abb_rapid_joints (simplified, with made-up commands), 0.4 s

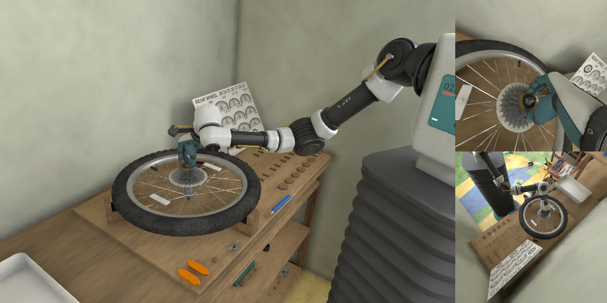R joints 17 33 82 -4 -90 75, 439 -557 945, 1 1 -100, 13 -99 -1, 37, tips 14 20 124, 23 72 125, 6 72 125, -11 43 56, -22 42 51. Torso joints 444. Base. Camera 732 352 1477, -39 -80 -45, -91 42 4
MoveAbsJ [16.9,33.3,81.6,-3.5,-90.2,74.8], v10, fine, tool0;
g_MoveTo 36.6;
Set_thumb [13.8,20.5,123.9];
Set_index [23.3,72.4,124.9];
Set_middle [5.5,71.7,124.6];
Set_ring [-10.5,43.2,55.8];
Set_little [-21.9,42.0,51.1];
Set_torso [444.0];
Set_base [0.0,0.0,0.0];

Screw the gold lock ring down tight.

MoveAbsJ [38.2,25.6,51.7,-15.4,-105.7,107.1], v300, fine, tool0;
g_MoveTo 21.5;
Set_thumb [19.5,44.4,117.8];
Set_index [22.1,60.4,122.1];
Set_middle [5.9,60.8,121.7];
Set_ring [-10.8,43.5,55.5];
Set_little [-21.3,41.6,51.3];
Set_base [0.1,-0.1,0.0];
